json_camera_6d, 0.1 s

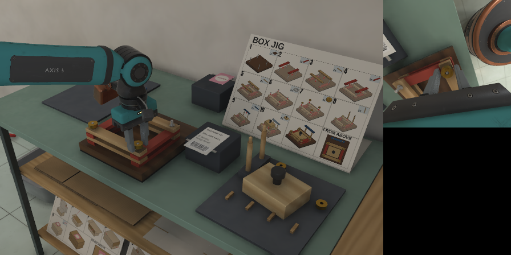R -143 43 1111, 1 84 54, -73 38 -57, 34. Base. Camera 730, -1 -84 -54
{"arm": {"position": [-0.143, 0.043, 1.111], "rotation": [0.682, 0.390, -0.619, -0.732, 0.378, -0.568], "gripper": 0.034}, "base": [0.000, 0.000, 0.000]}

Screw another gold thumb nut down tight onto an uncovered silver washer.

{"arm": {"position": [-0.143, 0.043, 1.111], "rotation": [0.972, 0.118, -0.201, -0.233, 0.527, -0.817], "gripper": 0.034}, "base": [0.000, 0.000, 0.000]}
